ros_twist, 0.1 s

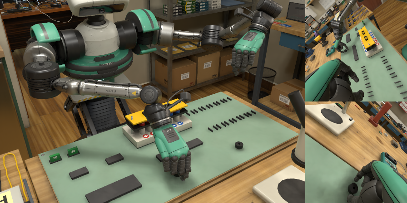R 694 -34 908, 0 0 -100, 100 2 0, 20, tips 15 22 125, 16 72 126, 6 43 74, -10 40 66, -22 39 60. L 529 334 1063, 0 1 -100, -20 98 1, 11, tips 15 -29 124, 16 -65 126, 6 -43 74, -10 -40 66, -22 -39 60. Base. Camera 1207 -392 1475, -76 43 -49, 50 87 -3

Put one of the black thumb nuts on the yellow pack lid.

right_twist: {linear: {x: 0.000, y: 0.000, z: 0.000}, angular: {x: 0.00, y: 0.00, z: 0.00}}
right_gripper: {position: 0.020}
right_thumb: {thumb_x: 0.000, thumb_y: 0.000, thumb_z: 0.000}
right_index: {index_x: 0.000, index_y: 0.000, index_z: 0.000}
right_middle: {middle_x: 0.000, middle_y: 0.000, middle_z: 0.000}
right_ring: {ring_x: 0.000, ring_y: 0.000, ring_z: 0.000}
right_little: {little_x: 0.000, little_y: 0.000, little_z: 0.000}
left_twist: {linear: {x: 0.000, y: 0.000, z: 0.000}, angular: {x: 0.00, y: 0.00, z: 0.00}}
left_gripper: {position: 0.011}
left_thumb: {thumb_x: 0.000, thumb_y: 0.000, thumb_z: 0.000}
left_index: {index_x: 0.000, index_y: 0.000, index_z: 0.000}
left_middle: {middle_x: 0.000, middle_y: 0.000, middle_z: 0.000}
left_ring: {ring_x: 0.000, ring_y: 0.000, ring_z: 0.000}
left_little: {little_x: 0.000, little_y: 0.000, little_z: 0.000}
cmd_vel: {linear: {x: 0.000, y: 0.000}, angular: {z: 0.00}}
